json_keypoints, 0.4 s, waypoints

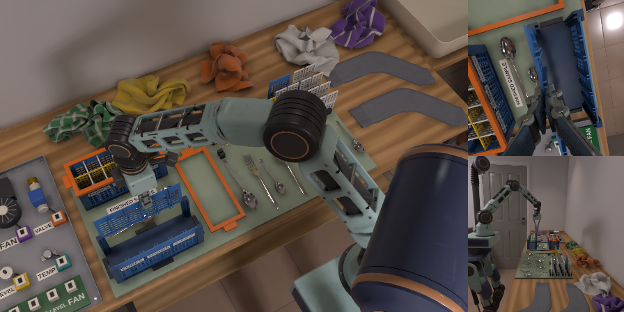R 446 369 1042, 0 0 -100, -100 1 0, 2. Base. Camera -107 456 2134, 44 -27 -86, -49 -87 2
{"arm": {"points": [446.2, 369.7, 1162.1, 456.6, 369.1, 1042.1, 435.1, 369.3, 1042.1]}, "base": [0.0, 0.0, 0.000]}

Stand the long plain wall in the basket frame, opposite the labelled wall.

{"arm": {"points": [445.8, 369.3, 1128.6, 455.7, 368.8, 1008.6, 435.7, 369.0, 1008.6]}, "base": [0.0, -0.1, 0.000]}
